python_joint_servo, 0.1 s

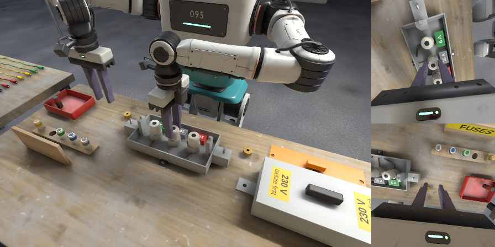R joints 108 46 -99 108 -77 90 -122, 433 -202 128, 0 0 -100, 5 -100 0, 36. L joints 89 22 -85 101 -90 94 165, 423 48 72, 0 0 -100, -100 7 0, 34. Torso joints 337. Base. Camera 807 294 521, -65 -34 -68, -45 89 -2
right.servo_j([1.892, 0.810, -1.731, 1.879, -1.339, 1.576, -2.137])
right.gripper.move(0.036)
left.servo_j([1.554, 0.380, -1.492, 1.756, -1.573, 1.647, 2.875])
left.gripper.move(0.034)
torso.move(0.337)
base.move(0.000, 0.000, 0.000)

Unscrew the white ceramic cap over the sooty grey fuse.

left.servo_j([1.554, 0.379, -1.491, 1.753, -1.574, 1.647, 2.965])
left.gripper.move(0.044)
